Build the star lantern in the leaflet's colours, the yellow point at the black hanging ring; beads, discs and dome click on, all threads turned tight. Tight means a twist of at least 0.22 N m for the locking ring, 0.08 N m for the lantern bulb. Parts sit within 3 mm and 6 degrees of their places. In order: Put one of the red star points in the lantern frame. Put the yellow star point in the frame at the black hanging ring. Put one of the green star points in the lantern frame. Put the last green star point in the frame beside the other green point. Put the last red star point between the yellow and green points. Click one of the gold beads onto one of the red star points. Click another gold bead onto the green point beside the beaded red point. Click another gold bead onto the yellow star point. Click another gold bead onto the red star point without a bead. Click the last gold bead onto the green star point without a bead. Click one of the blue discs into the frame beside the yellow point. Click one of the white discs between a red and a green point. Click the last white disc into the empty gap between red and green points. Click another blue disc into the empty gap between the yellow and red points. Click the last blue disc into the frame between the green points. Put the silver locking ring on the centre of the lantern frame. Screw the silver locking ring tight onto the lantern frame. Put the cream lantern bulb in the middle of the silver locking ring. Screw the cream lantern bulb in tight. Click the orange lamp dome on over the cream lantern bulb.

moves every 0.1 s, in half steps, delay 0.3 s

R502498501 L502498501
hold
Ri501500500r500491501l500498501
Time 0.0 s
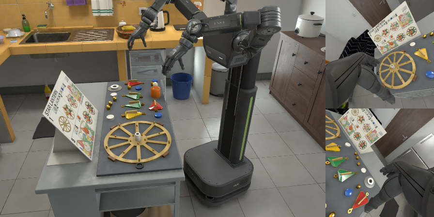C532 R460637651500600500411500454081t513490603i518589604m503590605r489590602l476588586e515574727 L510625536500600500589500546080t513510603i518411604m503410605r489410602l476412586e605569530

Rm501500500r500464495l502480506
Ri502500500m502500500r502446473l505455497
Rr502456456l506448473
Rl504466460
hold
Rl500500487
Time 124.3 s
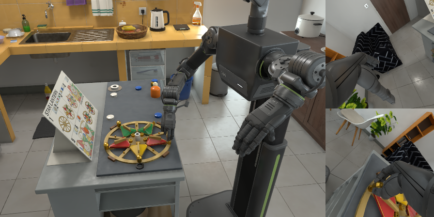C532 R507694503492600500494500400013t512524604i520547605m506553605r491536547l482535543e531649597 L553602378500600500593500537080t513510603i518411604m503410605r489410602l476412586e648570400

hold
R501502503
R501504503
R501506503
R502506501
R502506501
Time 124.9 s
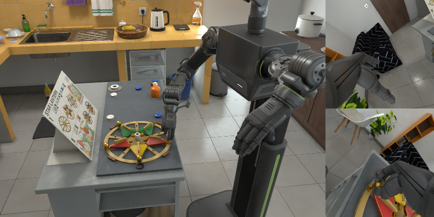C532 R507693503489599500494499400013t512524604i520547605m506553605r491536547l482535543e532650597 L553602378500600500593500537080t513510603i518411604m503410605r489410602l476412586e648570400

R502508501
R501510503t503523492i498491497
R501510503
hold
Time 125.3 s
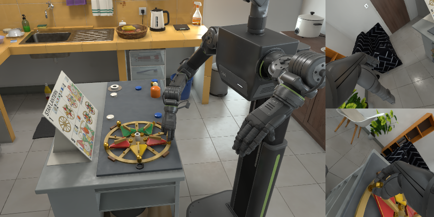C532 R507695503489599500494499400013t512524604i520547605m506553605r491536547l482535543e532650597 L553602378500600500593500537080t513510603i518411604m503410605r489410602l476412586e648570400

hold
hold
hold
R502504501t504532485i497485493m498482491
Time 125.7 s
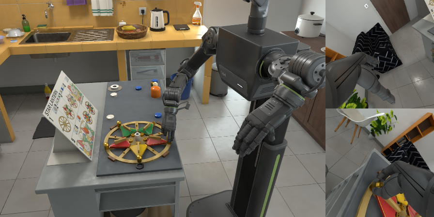C532 R507696503489599500493499400013t513525604i519547605m506553605r491536547l482535543e533650597 L553602378500600500593500537080t513510603i518411604m503410605r489410602l476412586e648570400

R502510501t505535482i497483492m498480489
R502514501t505537481i497481491m500479489
R499516502t503536481i499480490
R499516502t501535481i497481491
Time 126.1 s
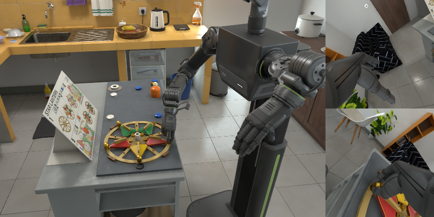C532 R507696503489599500493499400012t514525604i517548605m502552605r491536547l482535543e533650597 L553602378500600500593500537080t513510603i518411604m503410605r489410602l476412586e648570400

R501518503i496484492m501480489
R499520502t499532483m502479489
R498518503t498527484i498485492m501483491
Rt499521487i497480491m500491496
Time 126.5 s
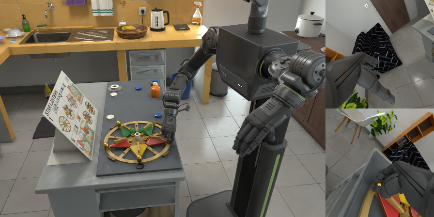C532 R507699503490599500494499400000t519534602i518541603m503549604r491536547l482535543e533650597 L553602378500600500593500537080t513510603i518411604m503410605r489410602l476412586e648570400

Rt499521487
Ri496478490m500492496
Rt499522486i494477489m500491495
hold
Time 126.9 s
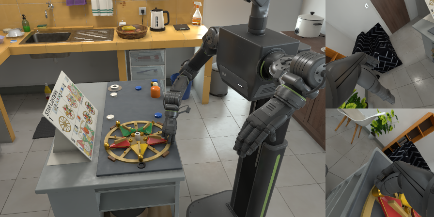C532 R507700502489599500494499400000t519542599i520546606m504539600r491536547l482535543e534651596 L554602377500600500593500537080t513510603i518411604m503410605r489410602l476412586e648570400

hold
Rt499522485i493476488m499491495
R497508508t500522485
R497510508
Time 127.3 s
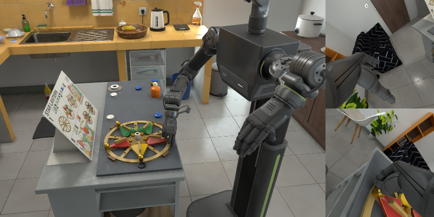C532 R507700502489599500494499400000t519542600i521546606m505538600r491536547l482535543e534651596 L554602377500600500593500537080t513510603i518411604m503410605r489410602l476412586e648570400

R497512508t500522485i492475488m499493496
Rt500522485
hold
Rt501523485i491475487m499493497
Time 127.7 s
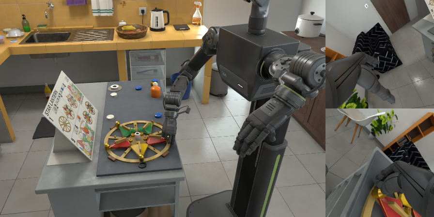C532 R507701502489599500494499400000t518543599i521546607m504535599r491536547l482535543e534651596 L554602377500600500593500537080t513510603i518411604m503410605r489410602l476412586e648570400

hold
hold
R498506511i492481489
R498508511
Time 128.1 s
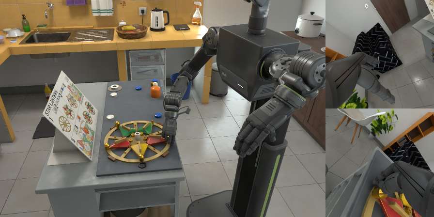C532 R507701502489599500494499400000t514546599i521541605m504534599r491536547l482535543e534652596 L554602377500600500593500537080t513510603i518411604m503410605r489410602l476412586e648570400

R498510511
R498512511m499493496
Ri492482490
hold
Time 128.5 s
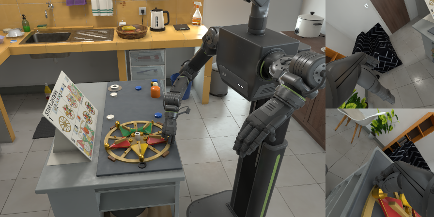C532 R507701502489599500494499400000t514547599i521540605m504534599r491536547l482535543e534652596 L554602377500600500593500537080t513510603i518411604m503410605r489410602l476412586e648570400

hold
R498494511t503515489i493484491m499495497
R498480511t501501498i497494497m500506502r500500501l500500501
R498476511t499480505i499511500m501519505r501498505l501498505
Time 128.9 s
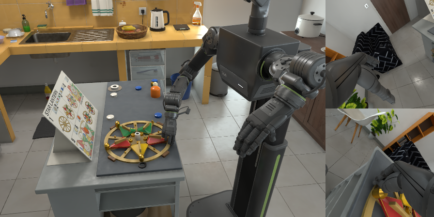C532 R507702502489599500494499400000t514548598i521540605m504534599r491536547l482535543e534652596 L554602377500600500593500537080t513510603i518411604m503410605r489410602l476412586e648570400

R500478507t499472506i500518501m502525506r501498507l501497505
R501484503t498468507m501523507l501498506
R501486503t498463507i500513501r500500504l500500503
R498480506t497468503i499505500m500506501l500501502
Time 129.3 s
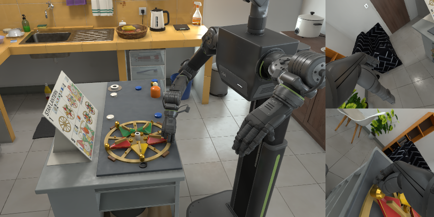C532 R507699503489599500494499400000t514546597i521544605m504538598r492535550l482534545e534651596 L553602378500600500593500537080t513510603i518411604m503410605r489410602l476412586e647570400

R496468509t496474501
R496458509t494479500
R496454507t492485499
R498464503t491492499
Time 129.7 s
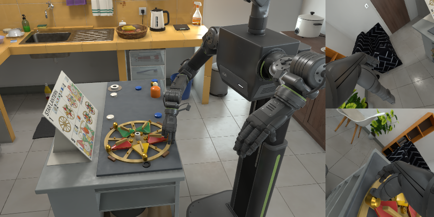C532 R507697502489599500493500400028t517518604i520559605m505559605r492534555l482533550e533651596 L554602377500600500593500537080t513510603i518411604m503410605r489410602l476412586e648570400

Rt492497499
R502490501500498500500t499510501
Rt503515501
R501498503t504514501
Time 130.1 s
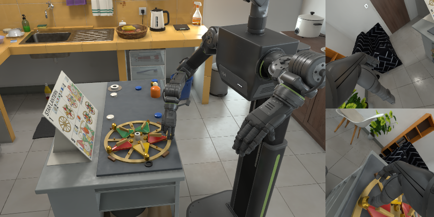C532 R507691503489599500493499400044t510503604i520559605m505560605r492534555l482533550e531649597 L553602378500600500593500537080t513510603i518411604m503410605r489410602l476412586e648570400

hold
hold
R499500509499500497500t500503500i500497500m500497500
R501500517499500494500t500505500i500495500m500495500
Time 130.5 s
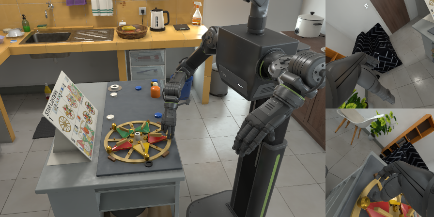C532 R507690503489599500494500400031t512516605i520559605m505560605r492534555l482533550e531649597 L553602378500600500593500537080t513510603i518411604m503410605r489410602l476412586e648570400

R498500528500500493500t500506500i500495500m500495500
R499500538499500490500t500506500i500494500m500495500
R498498542501500488500t500505500i500494500m500495500
R498498542499500487500t500506500i500494500m500495500
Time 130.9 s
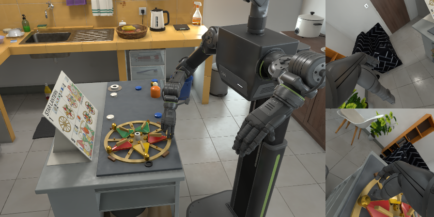C532 R507690504491600500494499400023t512521605i520556606m505556605r492534555l482533550e531648598 L553602378500600500593500537080t513510603i518411604m503410605r489410602l476412586e648570400

R498498535501500488500t500506500i500495500m500495500
R498500528t500502499i500498499m500499499
Rt501507498i499496499m500497499r500500499l500500499
R499500509499500497500t500502500i500499500m500498500r500499500l500499500
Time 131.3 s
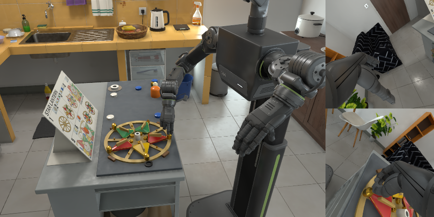C532 R506690510497600500494500400010t513528605i520549606m505551605r492534555l482533550e530643603 L553602378500600500593500537080t513510603i518411604m503410605r489410602l476412586e648570400

Rt500504499i500499500m500498500
Rt500506498i500497499m500497499r500500499l500500499
R502500501t500499500i500501500m500499500r499500500l500501500
hold
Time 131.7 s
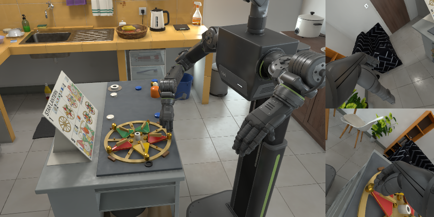C532 R506690512500600500494500400002t513533604i520546605m505548605r492534555l482533550e530641605 L553602378500600500593500537080t513510603i518411604m503410605r489410602l476412586e648570400

Ri500502501r500500501l500500501
R502506501
R502512501
R502516501
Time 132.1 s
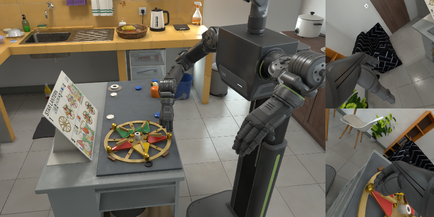C532 R506690512500600500494500400001t513533604i520547605m506546605r491534555l482533550e530640605 L553602378500600500593500537080t513510603i518411604m503410605r489410602l476412586e648570400

R502518501
R502516501
R502516501
R502516504
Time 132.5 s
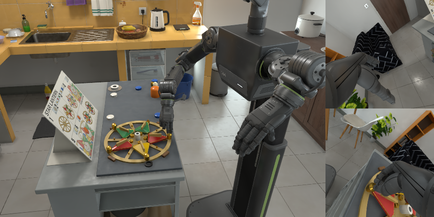C532 R506692512500600500494500400002t513532604i520547606m506546605r492534556l482533550e530641605 L553602378500600500593500537080t513510603i518411604m503410605r489410602l476412586e648570400

R502520504
Rm500502502
Ri500498500m500504503
Rt501506499i500496499m500501502r500500499l501500499
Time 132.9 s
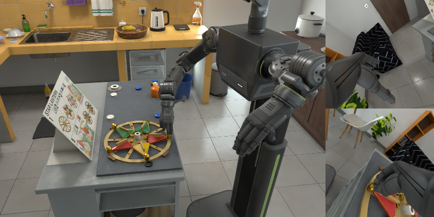C532 R506693512500600500494499400003t513531604i520547606m505545603r492534556l482533550e531642605 L554602378500600500593500537080t513510603i518411604m503410605r489410602l476412586e648570400

Rt501508498i499495498m500500501r500500498l501500498
Rr500500497
Ri499498499l500500498
R499514504m500500501
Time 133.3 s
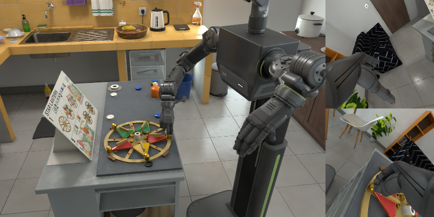C532 R506693512499600499494499400002t512531604i520546606m505545603r492534555l482533550e531642605 L554602378500600500593500537080t513510603i518411604m503410605r489410602l476412586e648570400

R499506504t501501499i500503500m500505502
R499496504t500491500i501513501m500513503r500500502l500500501
R499488504t500483500i501517500m500518502e503500502
R501480503t500481500i500517500m500519502
R502478501t500488500i500510500m500510500r500500502l500500502
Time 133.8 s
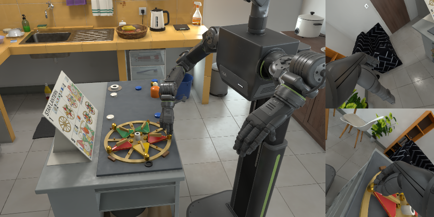C532 R506693512499600500494500400001t512532604i519545605m505546603r492534553l482533547e531642605 L554602378500600500593500537080t513510603i518411604m503410605r489410602l476412586e648570400

R503480502t500495500r500500501
R502478501
R501476503m500499500
R501472503
